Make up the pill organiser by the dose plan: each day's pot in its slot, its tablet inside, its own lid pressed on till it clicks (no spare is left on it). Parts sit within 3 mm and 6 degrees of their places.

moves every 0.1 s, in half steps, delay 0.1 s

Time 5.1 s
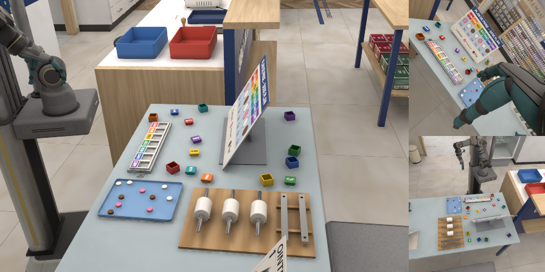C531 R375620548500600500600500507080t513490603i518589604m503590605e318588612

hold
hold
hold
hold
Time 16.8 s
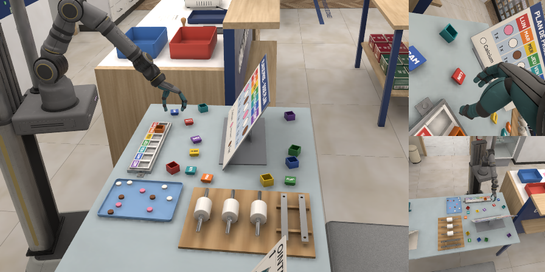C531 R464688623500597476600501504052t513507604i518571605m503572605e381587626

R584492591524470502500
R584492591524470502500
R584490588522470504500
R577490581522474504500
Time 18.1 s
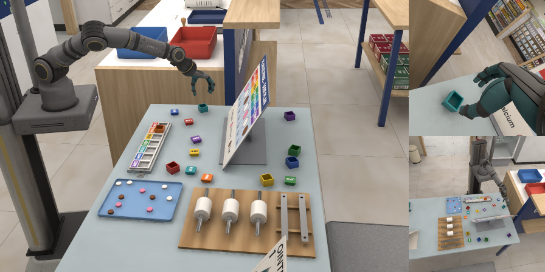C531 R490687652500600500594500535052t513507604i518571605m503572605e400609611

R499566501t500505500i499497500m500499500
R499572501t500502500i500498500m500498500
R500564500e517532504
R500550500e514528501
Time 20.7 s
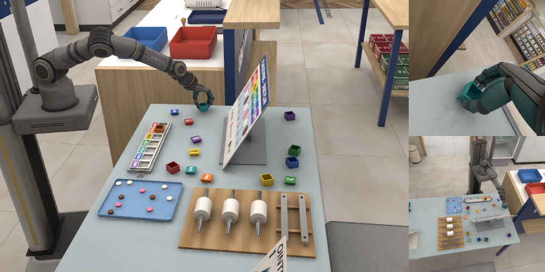C531 R490698652501600500594499535029t513518604i518559605m503560605e403614612

R470420446501510501500
R454444417501516501500
R443472400500518500500
R437492390499520501500
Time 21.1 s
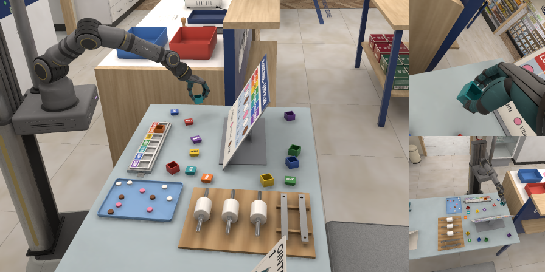C531 R483687640501600501596499528029t513518604i518559605m503560605e394603606

R435500385499520501500
R435500385500520503500
R435500385501520501500
R437500387501520501500
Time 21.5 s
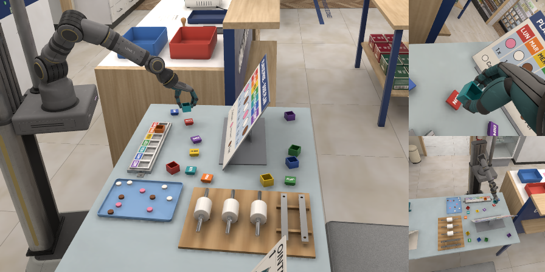C531 R471687620500600500599500516029t513518604i518559605m503560605e383596601

R437500387500522500500
R437500387499520501500
R437500387500520503500
R437500387500520503500
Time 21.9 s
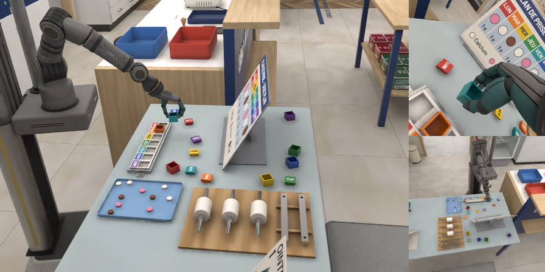C531 R460687600500600500600500503029t513518604i518559605m503560605e371593595

R437502387501522501500
R437502387500524500500
R440508390500526500500
R450522407499518501500
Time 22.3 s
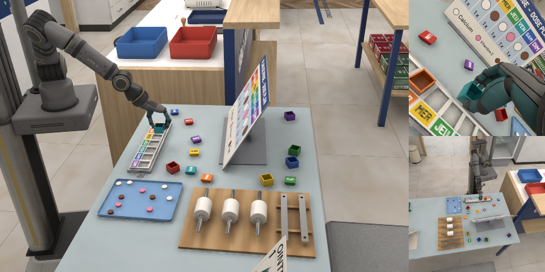C531 R448688580500600501599500489029t513518604i518559605m503560605e361593590

R462538432
R478534461
hold
hold
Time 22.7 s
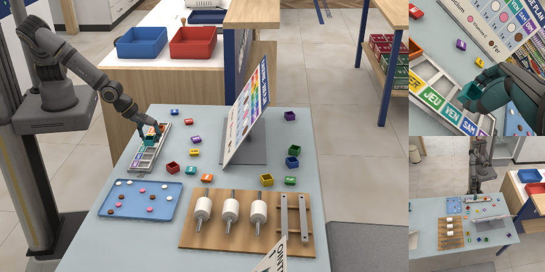C531 R443693571500600500599500485029t513518604i518559605m503560605e358596586

hold
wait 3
R503504500
R503510500500502500500
R501512501
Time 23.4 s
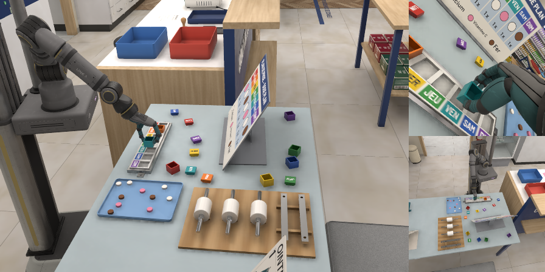C531 R443693571500600500599500485029t513518604i518559605m503560605e359596586

R501512501
R501514501
R501514501
R501514501
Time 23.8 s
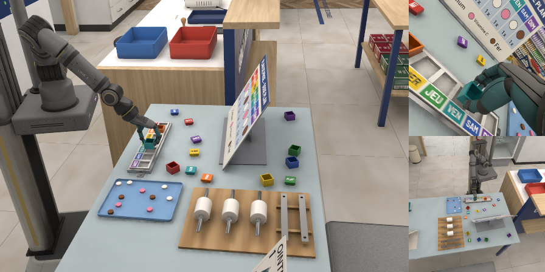C531 R443696571500600500599500484029t513518604i518559605m503560605e361596586

R501512501
R500514500
R500514500
R500514500
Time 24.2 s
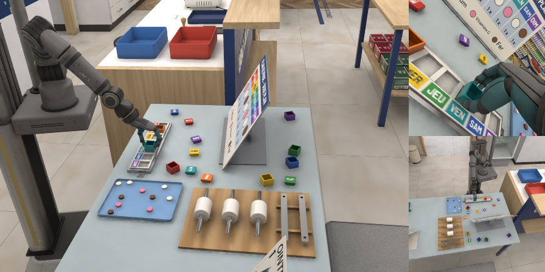C531 R443698571500600500599500484029t513518604i518559605m503560605e363597586

R500512500
R501512501
hold
hold
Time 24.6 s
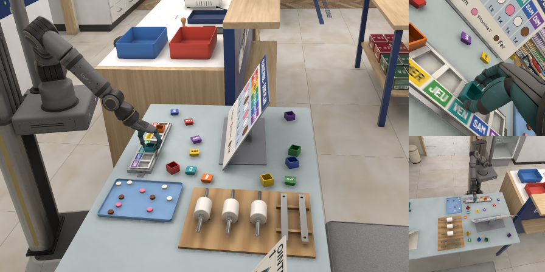C531 R443701571500600500599500484029t513518604i518559605m503560605e365597586

hold
Rt501515497i499490498
Rt500507499i500496499m500498500
Rt500499500i500501500m500501500
hold
Rt500498500i500502500m500502500
Rt500498500i500502500m500502500
Rt500496500i500504500m500504500
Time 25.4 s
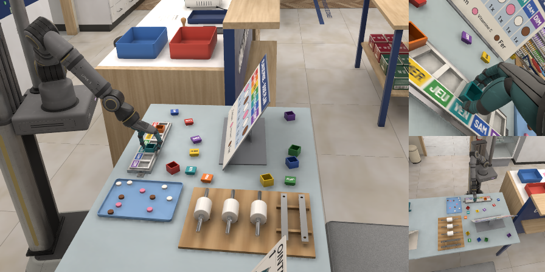C531 R443701571500600500599500484033t512516604i518561605m503562605e365597586

hold
Ri500503500m500503500
hold
Rt500502500i500499500m500499500
R500478500t501505500i500497500
